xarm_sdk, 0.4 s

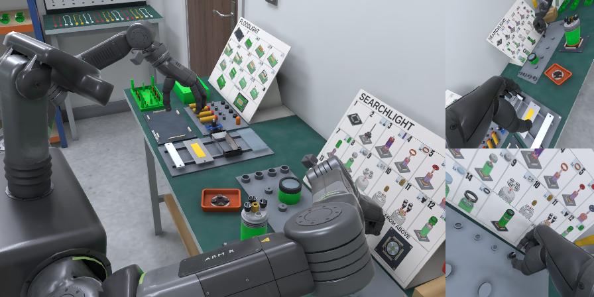R 664 -149 853, 0 0 -100, 98 -18 0, 11, tips 15 28 124, 16 65 126, 6 43 74, -10 40 66, -21 39 59. L 493 350 1007, 0 0 -100, -77 64 0, 67, tips 15 -6 124, 21 -88 126, 4 -88 126, -13 -88 122, -28 -90 109. Base. Camera 33 -611 1533, 44 72 -53, 85 -52 0
right.set_servo_cartesian([664.4, -149.5, 852.7, 179.9, -0.2, 79.7])
right.set_gripper_position(100)
right.move_thumb(15.2, 28.1, 124.5)
right.move_index(15.5, 65.4, 125.7)
right.move_middle(5.8, 43.2, 74.1)
right.move_ring(-9.7, 40.2, 66.0)
right.move_little(-21.0, 38.9, 59.4)
left.set_servo_cartesian([493.0, 350.3, 1006.9, 179.8, -0.1, -130.1])
left.set_gripper_position(593)
left.move_thumb(15.2, -5.7, 124.4)
left.move_index(20.9, -87.6, 125.6)
left.move_middle(4.2, -87.9, 125.6)
left.move_ring(-12.7, -88.0, 121.6)
left.move_little(-27.6, -89.8, 109.0)
base.move(0.0, 0.0, 0.0)

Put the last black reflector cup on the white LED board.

right.set_servo_cartesian([664.2, -149.0, 838.6, 179.8, -0.2, 79.6])
right.set_gripper_position(96)
right.move_thumb(15.4, 27.7, 124.5)
right.move_index(14.5, 65.5, 125.7)
right.move_middle(6.2, 43.3, 73.9)
right.move_ring(-9.8, 40.1, 65.6)
right.move_little(-20.7, 38.8, 59.5)
left.set_servo_cartesian([492.8, 350.2, 1007.0, 179.8, -0.1, -130.1])
left.set_gripper_position(590)
left.move_thumb(15.1, -5.9, 124.4)
left.move_middle(4.1, -88.4, 125.6)
left.move_ring(-12.7, -87.9, 121.6)
left.move_little(-27.6, -89.9, 109.2)
base.move(-0.1, -0.1, 0.0)
